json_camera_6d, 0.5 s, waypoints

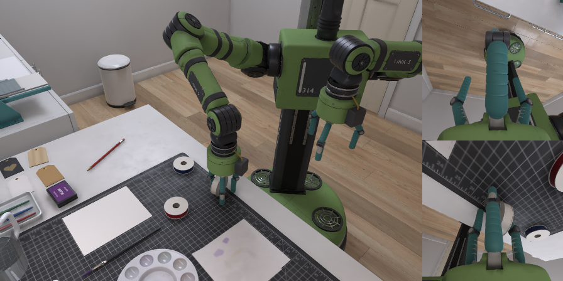R 32 139 877, 1 81 59, -90 26 -34, 49. L 275 15 776, 1 80 60, -100 -5 8, 102. Camera 1407, -1 -80 -60
{"right": {"position": [0.032, 0.139, 0.877], "rotation": [0.429, 0.528, -0.732, -0.903, 0.257, -0.344], "gripper": 0.049}, "left": {"position": [0.275, 0.015, 0.776], "rotation": [-0.091, 0.602, -0.793, -0.996, -0.051, 0.076], "gripper": 0.102}}

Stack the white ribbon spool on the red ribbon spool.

{"right": {"position": [0.033, 0.103, 0.857], "rotation": [0.429, 0.528, -0.733, -0.903, 0.257, -0.344], "gripper": 0.049}, "left": {"position": [0.275, 0.015, 0.776], "rotation": [-0.091, 0.602, -0.793, -0.996, -0.051, 0.076], "gripper": 0.102}}
